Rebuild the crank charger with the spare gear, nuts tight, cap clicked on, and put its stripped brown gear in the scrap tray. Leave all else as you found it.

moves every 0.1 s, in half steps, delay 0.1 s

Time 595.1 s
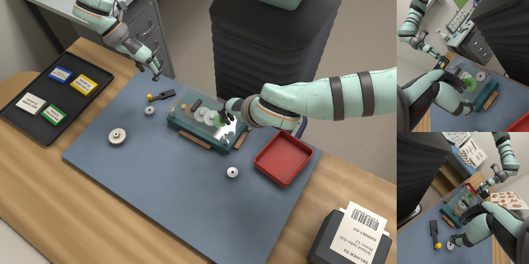C559 R451647382500600500584500446035t513516605i518563606m503563606e408584459 L508650343500600500569500428034t513484605i518437605m503437605e591585324

L510498539500536500500
L510502539501536499500
L510508536501536499500
L507516528500536500500
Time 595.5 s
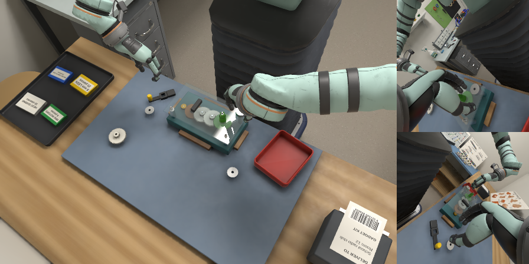C559 R451647382500600500584500446035t513516605i518563606m503563606e408584459 L509651351500600500546500411034t513484605i518437605m503437605e587588324

L505524521500530500500
L503526511500518500500
L503522506
L503512503
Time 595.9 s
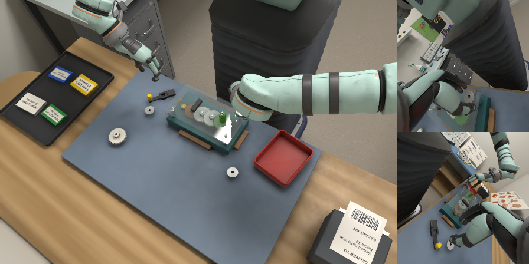C559 R450647382500600500584500446035t513516605i518563606m503563606e408584459 L510657355500600500529500404034t513484605i518437605m503437605e583592325

hold
hold
L500496500t500498500i500502500m500501500
Lt500495500i500505500m500505500
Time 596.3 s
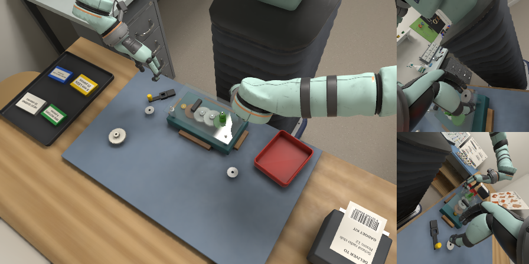C559 R451647382500600500584500446035t513516605i518563606m503563606e408584459 L510657355500600500529500404033t513483605i518438605m503438605e583592325

Lt500495500i500505500
Lt500495500i500505500m500505500
Lt500496500i500505500m500505500
L501496501500494500500t500501500i500503500m500505500
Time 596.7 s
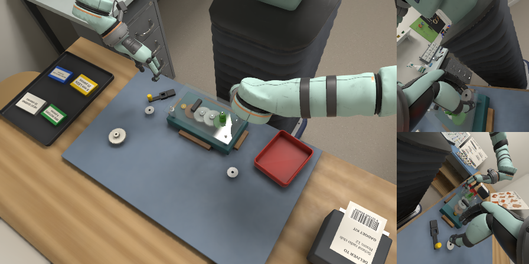C559 R451647382500600500584500446035t513516605i518563606m503563606e408584459 L510657355500600500529500404024t513479605i518442606m503443605e583592325

L501496501500460500500t500501500i500500499m500505500
L503498500500422500500t500494499i500504499m500501500e552482500
L504498498499406501500t501485496i499509497m500502498
L506498500499402501500t502478493i499515496m500505497
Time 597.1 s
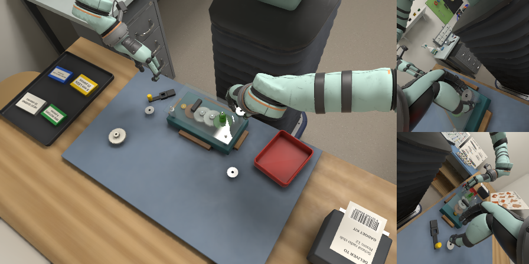C559 R450647382500600500584500446035t513516605i518563606m503563606e409584459 L510657354501600499571499430022t512478604i518443605m503445606e592589325

L504498501500404500500t503479493i499516495m501507496e538498506
L502496504501406501500m501508497
L502496504500406503500
L502496504499404501500t505480494m500507498
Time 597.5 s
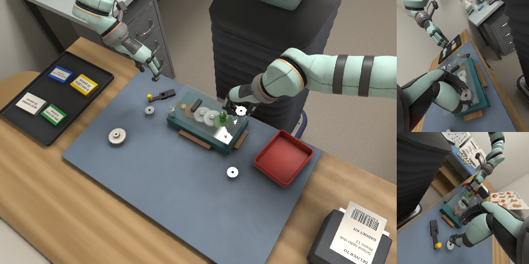C559 R450647382500600500584500446035t513516605i518563606m503563606e409584459 L510657354502600500600498494020t510477604i519444605m503445605e599594327

R503496503 L500496503499400501500
L500496503497400503500
L500496503497402503500
L500496503497402500500
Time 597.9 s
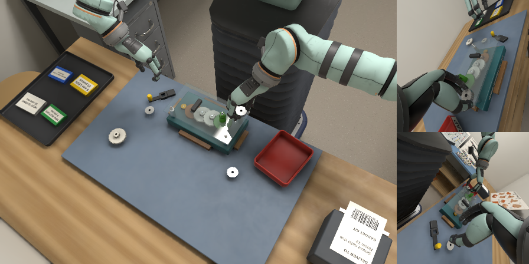C559 R451647382500600500584500446035t513516605i518563606m503563606e409584459 L510657354500600501577499564020t511477604i519444605m503446605e593611332

L500496503497404500500t506480493e423578538
L500496503497408500500
L499496501497438500500
hold
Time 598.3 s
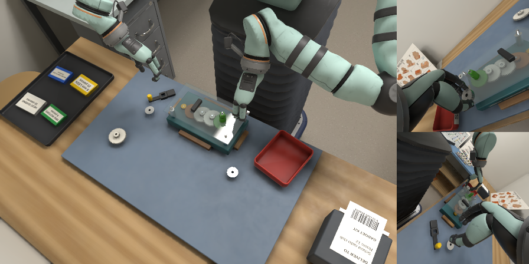C559 R451647382500600500584500446035t513516605i518563606m503563606e408584459 L510657355500600501524499597020t512477604i519444605m503446605e581626341

L499496501499496499500
hold
hold
hold
